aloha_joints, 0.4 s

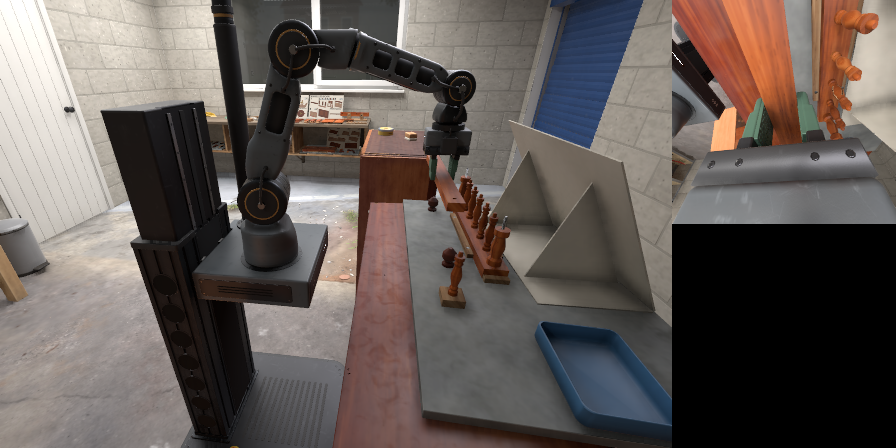R joints -11 10 98 0 71 103, 476 78 178, 2 0 -100, 100 -3 2, 32. Torso joints 497. Base. Camera 316 -665 398, -11 89 -44, 99 13 0
[-0.188, 0.169, 1.710, -0.005, 1.245, 1.793, 0.34, 0.497, 0.000, 0.000, 0.000]

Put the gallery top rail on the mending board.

[-0.209, 0.118, 1.972, -0.005, 1.040, 1.814, 0.00, 0.497, 0.000, 0.000, 0.000]
